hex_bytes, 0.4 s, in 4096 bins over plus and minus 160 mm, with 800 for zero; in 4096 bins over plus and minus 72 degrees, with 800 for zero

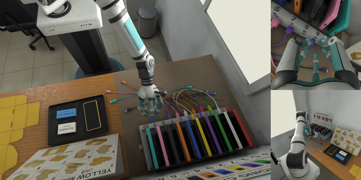R 66 698 170, 12 63 -76, -96 26 6, 38, tips 0 -27 146, 26 -8 147, 16 22 147, -16 22 147, -26 -8 147. Base. Camera 1599, -2 92 39, 100 2 0

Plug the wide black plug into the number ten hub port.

81D9A076B66974FA579208007548018A37D380086888C7FF79888C7FF75D7C77FF800800800
